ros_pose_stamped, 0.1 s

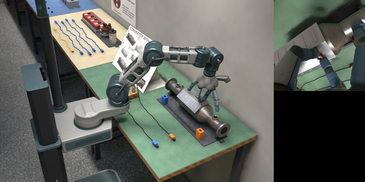R 629 -172 153, -3 9 -100, -97 -26 0, 8, tips 0 -13 157, 98 0 156, 0 14 157, -98 0 156. Base. Camera -210 -1246 1118, 33 75 -57, 92 -40 0
pose: {position: {x: 0.6293, y: -0.1722, z: 0.1530}, orientation: {x: -0.792, y: 0.609, z: 0.039, w: 0.029}}
gripper: {position: 0.0081}
thumb: {thumb_x: 0.0000, thumb_y: -0.0131, thumb_z: 0.1570}
index: {index_x: 0.0976, index_y: 0.0000, index_z: 0.1556}
middle: {middle_x: 0.0000, middle_y: 0.0140, middle_z: 0.1574}
ring: {ring_x: -0.0977, ring_y: 0.0000, ring_z: 0.1555}
base: {forward: 0.0000, left: 0.0000, turn_left: 0.000}

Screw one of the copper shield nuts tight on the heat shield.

pose: {position: {x: 0.6288, y: -0.1718, z: 0.1519}, orientation: {x: -0.791, y: 0.610, z: 0.041, w: 0.031}}
gripper: {position: 0.0000}
thumb: {thumb_x: 0.0000, thumb_y: -0.0064, thumb_z: 0.1536}
index: {index_x: 0.0972, index_y: 0.0000, index_z: 0.1558}
middle: {middle_x: 0.0000, middle_y: 0.0015, middle_z: 0.1506}
ring: {ring_x: -0.0985, ring_y: 0.0000, ring_z: 0.1550}
base: {forward: 0.0001, left: 0.0000, turn_left: 0.000}
